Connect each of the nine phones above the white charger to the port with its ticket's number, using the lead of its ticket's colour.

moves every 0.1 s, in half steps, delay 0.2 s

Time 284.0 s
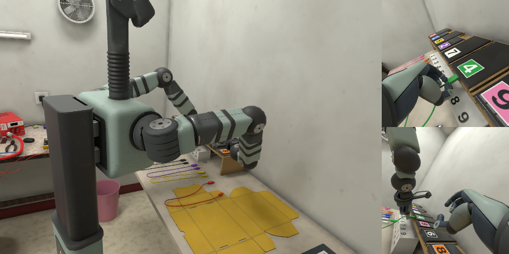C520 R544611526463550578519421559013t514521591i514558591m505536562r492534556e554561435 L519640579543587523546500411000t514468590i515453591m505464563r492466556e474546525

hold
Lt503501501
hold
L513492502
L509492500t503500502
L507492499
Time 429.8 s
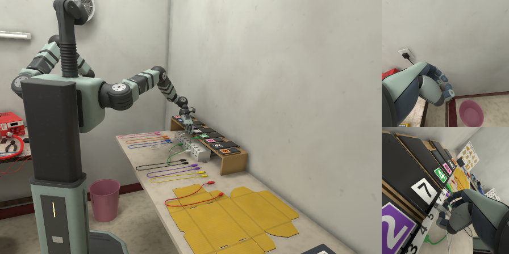C520 R510638598500600493539493408002t514528590i518547592m505538553r492536547e462552585 L351615659531587539578500437001t515470590i515451591m506464562r492466555e334523584

R500498500
R501498497
R501498497
R501498497
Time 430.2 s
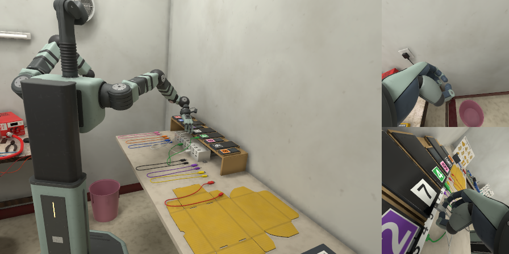C520 R510638598498600491533492406002t514528590i518547592m505538553r492536547e460557586 L351615659531587539578500437001t515470590i515451591m506464562r492466555e334523584

R501500496
R501500496
R501500496t504511495i500489493
R501498497
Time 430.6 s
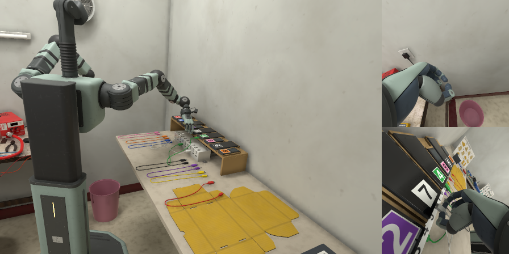C520 R510638598498600491533492406002t514528590i518547592m505538553r492536547e461557586 L351615659531587539578500437001t515470590i515451591m506464562r492466555e334523584

Ri500490493
R501498497t504513494
R502496499t504515492i502487491
Rt504517491i499484488
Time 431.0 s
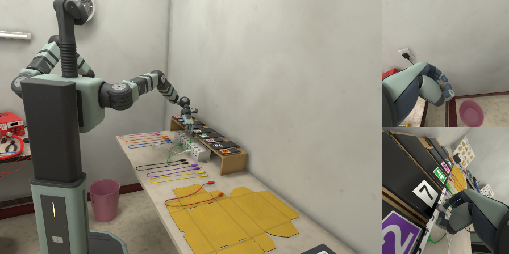C520 R510638598498600491533492406002t515527591i516547592m505538553r492536547e461557586 L351615659531587539578500437001t515470590i515451591m506464562r492466555e334523584

Rt505518489i499482486
Rt505520488
R499498496500502500500t505523485i505481485
R500498494
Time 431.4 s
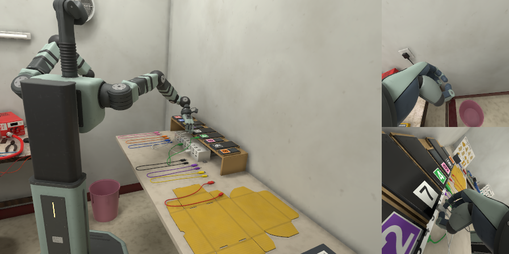C520 R511638599498600491533492406002t515527591i516547592m505538553r492536547e460558587 L351615659531587539578500437001t515470590i515451591m506464562r492466555e334523584

hold
R500500494500500500500
R500500494500494500500
R502500493500490500500
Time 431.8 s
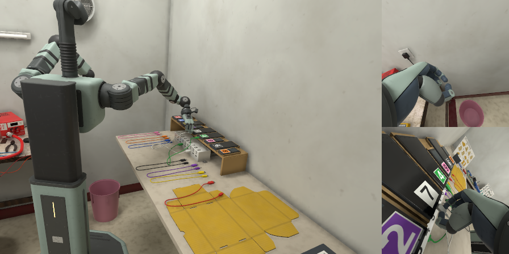C520 R511638599498600491533492406002t515527591i515547592m505538553r492536547e460558587 L351615659531587539578500437001t515470590i515451591m506464562r492466555e334523584

R504498492503488501500
R504498494503488501500
R507498495503492501500
hold
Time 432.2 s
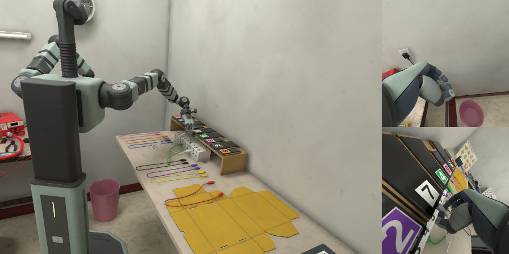C520 R511638599498600491539493408002t516527591i515547592m505538553r492536547e461555586 L351615659531587539578500437001t515470590i515451591m506464562r492466555e334523584

hold
hold
R508500499
R511498500
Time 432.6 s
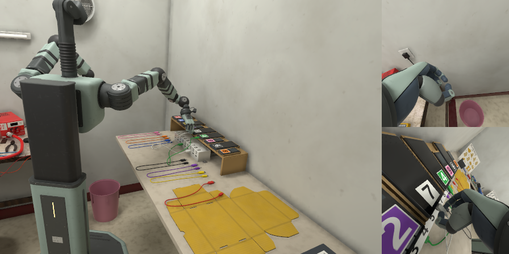C520 R511638598498600492543494410002t516527591i515547592m505538553r492536547e462554585 L351615659532587539578500437001t515470590i515451591m506464562r492466555e334523584

R511498502
Ri505480485
hold
R503496497
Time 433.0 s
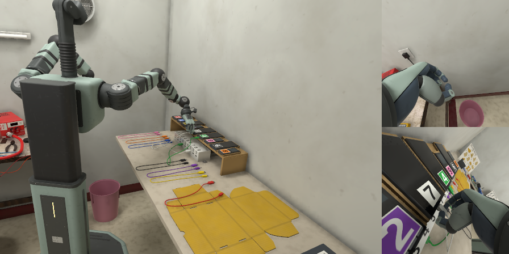C520 R512638599498600492543494410001t516528590i515547592m505538553r492536547e462555585 L351615659532587539578500437001t515470590i515451591m506464562r492466555e334523584

R499498496
R496498495t503517490i504484489
Rt500506497i501494497
Rt499500500i500501500
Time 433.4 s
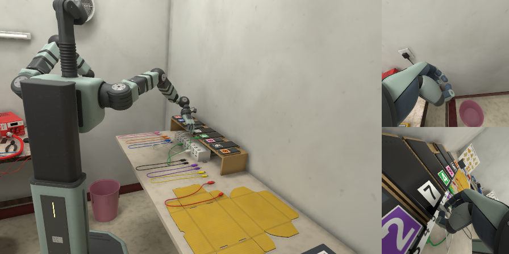C520 R511639599498600492543494410001t516529590i515547592m505537553r492536547e462555585 L351615659531587539578500437001t515470590i515451591m506464562r492466555e334523584

Rt499499500
Ri500501500
Rt500499500i500501500
Rt501497499i500503499
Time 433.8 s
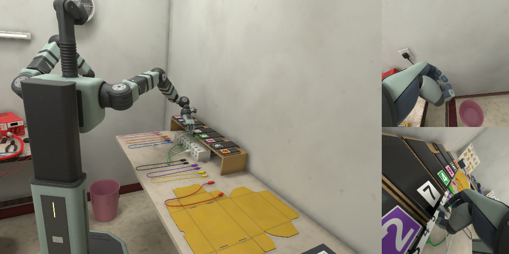C520 R512639599498600492543494410003t516527591i515548593m505538553r492536547e462554585 L351615659531587539578500437001t515470590i515451591m506464562r492466555e334523584

Rt500495500i499507499m500499503r500499502
Rt499496500i499506499m500499506r500499504
Rt499499500i500503500m500499506r500499504
Rt499502500m500500505r500499505
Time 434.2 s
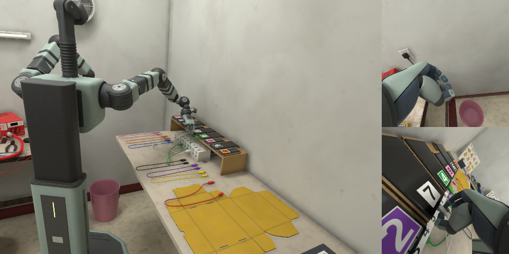C520 R512639599498600492542494410008t516524590i515552592m505537553r492536548e462554585 L351615659531587539578500437001t515470590i515451591m506464562r492466555e334523584

Rm500500504r500499504
R497498497501500497500r500499503
R494500496507498489500m500500502r500500502
R491500493512498481500
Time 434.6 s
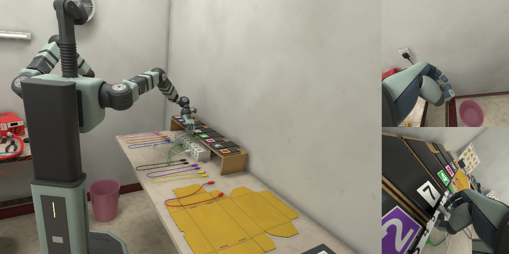C520 R512639599498600492542494410009t515523590i515555592m505536560r492534553e462554585 L351615659531587539578500437001t515470590i515451591m506464562r492466555e334523584

R489498493515498476500
R487500494515496476500
R487500494515496476500
R490500495515498476500
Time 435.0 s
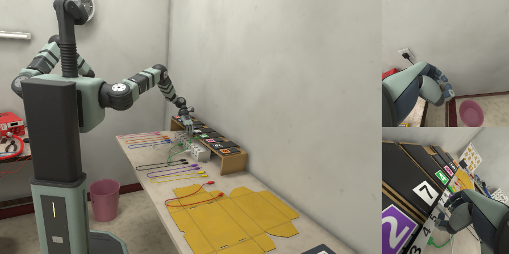C520 R511639598511599500543495410008t515524590i515555592m505536562r492534555e464548582 L351615659531587539578500437001t515470590i515451591m506464562r492466555e334523584

R490502495517498475500
R490502495517496475500
R490500495516496478500
R490500495514498478500
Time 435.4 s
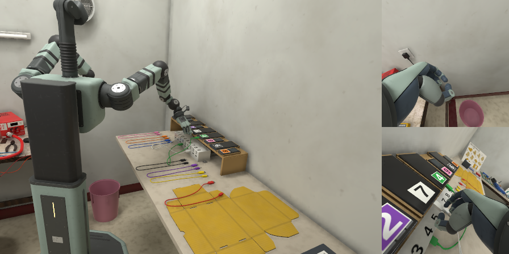C520 R509639598529595512544498410008t515524590i515555592m505536562r492534555e465544580 L351615659531587539578500437001t515470590i515451591m506464562r492466555e334523584

R492500494508500487500
hold
R497498499502500499500
hold
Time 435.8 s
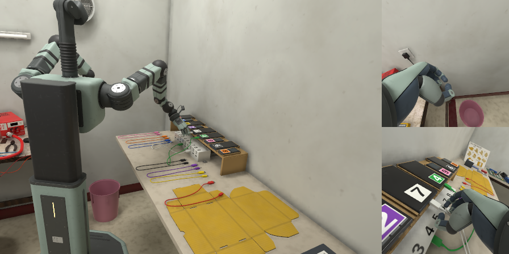C520 R508640598542588521546500411008t515524590i515555592m505536562r492534555e464543580 L351615659531587539578500437001t515470590i515451591m506464562r492466555e334523584

hold
R499496498t500501500i500498500
R499494498t500504500i500495500
R497494499i500495500
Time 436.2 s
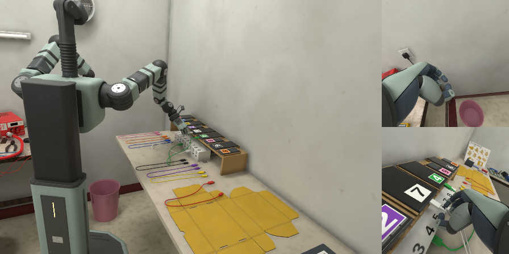C520 R508640598542588522546500411008t515524590i515555592m505536562r492534555e464543580 L351615659531587539578500437001t515470590i515451591m506464562r492466555e334523584

Ri500495500
Rt500502500
Rt500502500
R502498499t500503500
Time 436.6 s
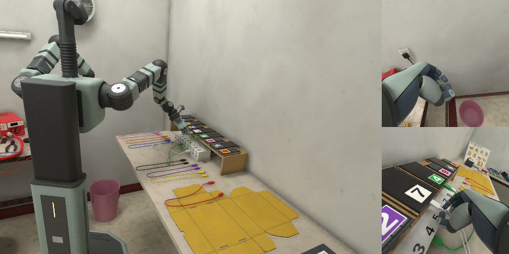C520 R508639598542588522546500411002t515528591i515549592m505536562r492534555e464543580 L351615659531587539578500437001t515470590i515451591m506464562r492466555e334523584

R504496501t500500499i500497499
R507496502500504500500t501506497i502492496m500500499r500500499
R510496503500508500500t500502500i500499500m500501500r500500501
R509498501499508498500t500503499i500498499r500500499
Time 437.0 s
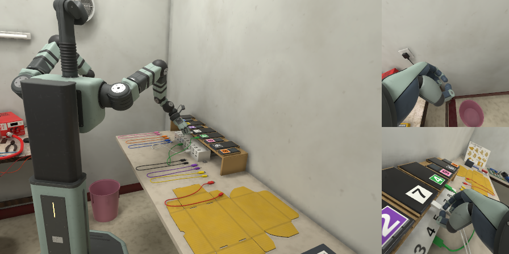C520 R509639598542588522545500411000t515530590i515547592m505536562r492534555e464543580 L351615659531587539578500437001t515470590i515451591m506464562r492466555e334523584

R510496505499508498500t500504499i500497499m500500498r500500498
R510498505500510500500t501503499m500500497
R513500506502510499500r500500498
R513500506501508497500t501503499m500500497r500500498
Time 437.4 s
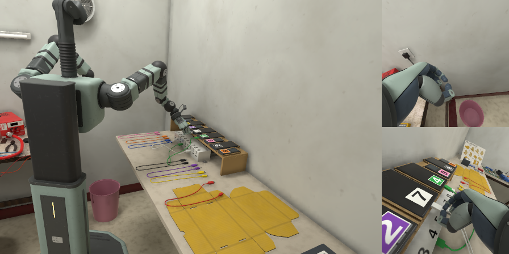C520 R510639598543588518539500408000t514532590i516546591m505537561r492534554e464545581 L351615659532587539578500437001t515470590i515451591m506464562r492466555e334523584

R515500507501508497500t501502499r500500498
R517500507i500497499m500500497r500500498
Rt501501500r500501498
R512500504502494499500t501500500i500498500m500500499
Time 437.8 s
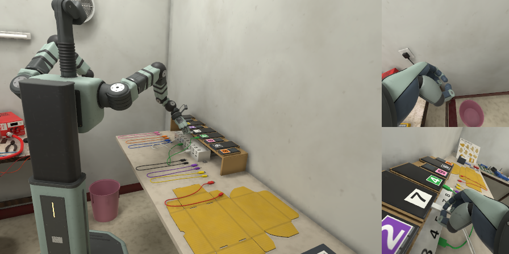C520 R510639599545588515533500406000t514532589i516546591m506537557r492534551e463547582 L350615659532586539578500437001t515470590i515451591m506464562r492466555e334523584

R509500501500488500500t501501500
R504500499500486500500i500497499m500500501
R501500497502486499500r500500501
Rt501501500
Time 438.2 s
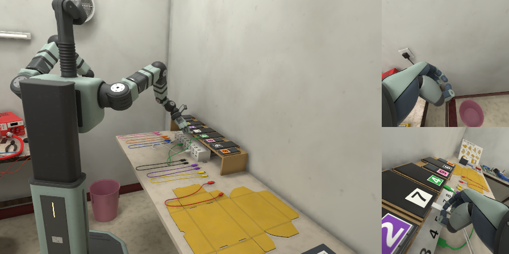C520 R510639599544588518538500407000t514532589i516546591m506537556r492535550e463546581 L351615659532587539578500437001t515470590i515451591m506464562r492466555e334523584

Ri500498500
R500498500m500500501
Rt501500500
R499500498m500500501r500499501
Rm500500501
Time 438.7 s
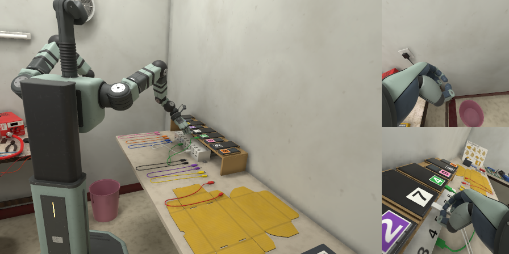C520 R510639598543588520542500409000t514532590i516546591m506537557r492535551e464544580 L351615659531587539578500437001t515470590i515451591m506464562r492466555e334523584

hold
Rm500500501r500500501
R499498498
hold
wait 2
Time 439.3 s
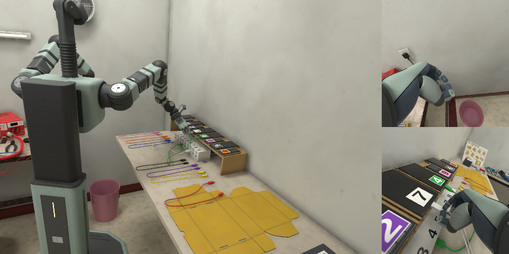C520 R510639598543588520542500409000t514531590i516545591m506537559r492534552e464544580 L351615659531587539578500437001t515470590i515451591m506464562r492466555e334523584

Rt500501500 Lt500501500i500499500
Rt501500500i500500499m500500501 Lt500504500i499496500
Rt500497500i499504500m500500502r500500502 Lt500507500i499493500
Rt500494500i499507500r500500503
Rt500494501i499508501m500500502
Rt500494501m499500502
R497498497t500497500
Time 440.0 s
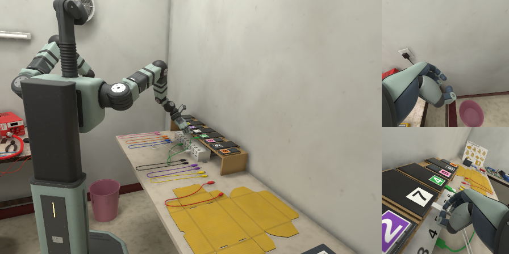C520 R510639598543588520542500409001t514529590i515549591m506537560r492534554e464544580 L351615659531587539578500437009t515476590i514445591m506464562r492466555e334523584

R490490495t500499500m500500501 L496500489497496503500
R482480491 L491500475493488505500
R466468482 L491500461488482508500
R446462472 L489502451484478510500
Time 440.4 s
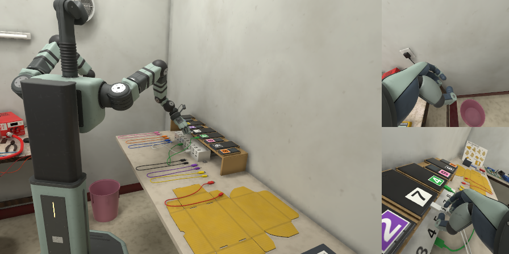C520 R509638598543588520542500409008t514524590i515554592m505537562r492534555e464543580 L351615658529588538579500439011t515477590i514444591m506464562r492466555e334523584

R435460472500490500500 L488502447482474510500
R433462479500476500500 L486502448482474510500
R437466496499468498500 L486502448482474510500
R441470519499466498500 L486502448480474509500
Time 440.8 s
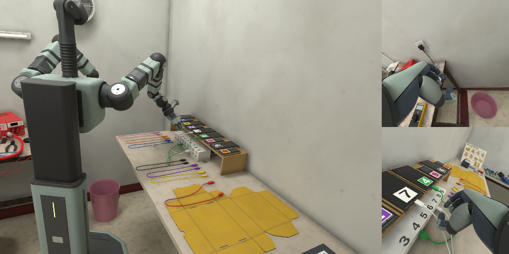C520 R498630593542588523548500412008t514524590i515554592m506537562r492534555e462534577 L348616647517593531589500454011t515477590i514444591m506464562r492466555e340521582

R447476536500464500500t500496500i500504500 L488502453481476507500
R453480546500464500500 L488504460483478506500
R457482553502464499500 L492502471487486505500
R460482556502464499500 L495500485
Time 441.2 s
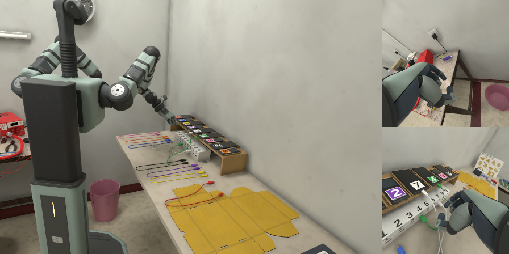C520 R485624599535588533569500428011t514523590i515556592m506537562r492534555e454527575 L345616636506598520596500471011t515477590i514444591m506464562r492466555e344521580

R462482556500464500500
R462482556502462499500
R465482557502462499500
R465482557502464499500
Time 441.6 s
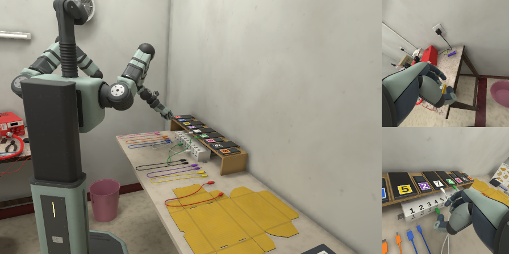C520 R477621610526587541585500447014t514521590i515558592m505537562r492534555e447524576 L345617633504599516597500475011t515477590i514444591m506464562r492466555e345522580

R465482557502464499500
R462484556502464499500
R467486550502468499500
R472488541500472500500
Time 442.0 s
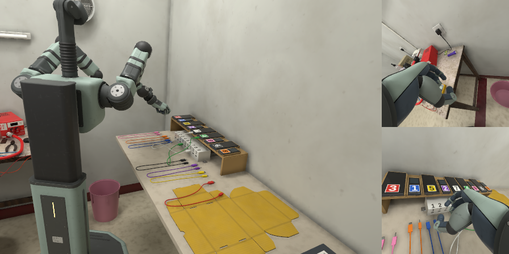C520 R468617625513587548597499476014t514521590i515558592m505537562r492534555e444522575 L345617634504599516597500475011t515477590i514444591m506464562r492466555e345522580

R482490527500482500500
hold
hold
hold
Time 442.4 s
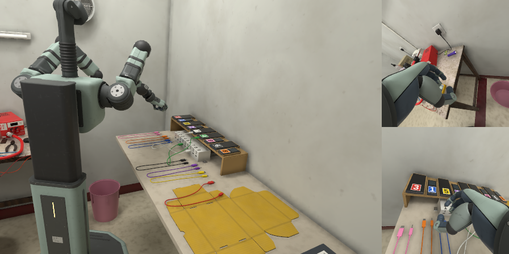C520 R463615633505587550600499493014t514521590i515558592m505537562r492534555e442521574 L345617634504599516597500475011t515477590i514444591m506464562r492466555e345522580

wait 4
B500500499
B501498493
B502495483
B504492472
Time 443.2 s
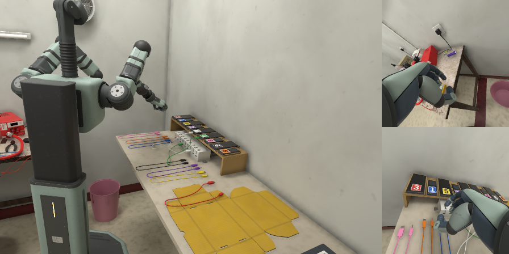C520 R463615633505587550600499492014t514521590i515558592m505537562r492534555e443521574 L345617634504599516597500475011t515477590i514444591m506464562r492466555e345522580

R506502498501498502500 B505488461
B506485451
L505498498 B506483443
B507481436
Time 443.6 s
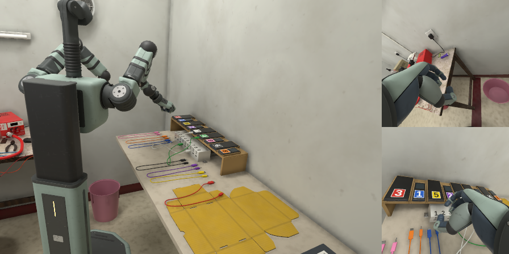C520 R479615625509587549599499483014t514521590i515558592m505537562r492534555e452521570 L361617637506599515594500465011t515477590i514444591m506464562r492466555e354522583

B507480430
B508479426
B508478424
B508477423
